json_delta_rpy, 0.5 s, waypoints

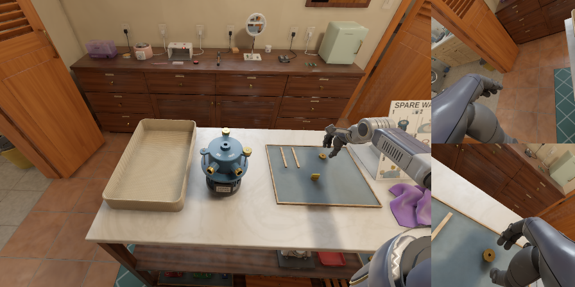R 538 -564 69, 0 0 -100, 94 -34 0, 39, tips 15 20 124, 24 74 125, 7 74 125, -10 40 66, -22 39 59. L 378 441 308, 0 0 -100, -94 -35 0, 96, tips 15 12 123, 21 -106 124, 4 -106 125, -13 -107 122, -28 -104 102. Base. Head -12 45. Camera 100 -5 639, 70 -15 -70, -21 -98 1

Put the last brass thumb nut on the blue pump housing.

{"right": {"position": {"x": 11.5, "y": 0.5, "z": -47.0}, "rotation": {"roll": -0.3, "pitch": -0.1, "yaw": 0.4}, "thumb": {"thumb_x": 0.1, "thumb_y": -0.2, "thumb_z": 0.0}, "middle": {"middle_x": 0.0, "middle_y": 0.1, "middle_z": 0.0}, "ring": {"ring_x": -0.1, "ring_y": -0.2, "ring_z": -0.3}, "little": {"little_x": 0.1, "little_y": 0.1, "little_z": -0.2}}, "left": {"position": {"x": -0.1, "y": 0.1, "z": 0.3}}, "base": {"forward": -0.1, "left": 0.0, "turn_left": 0.0}}
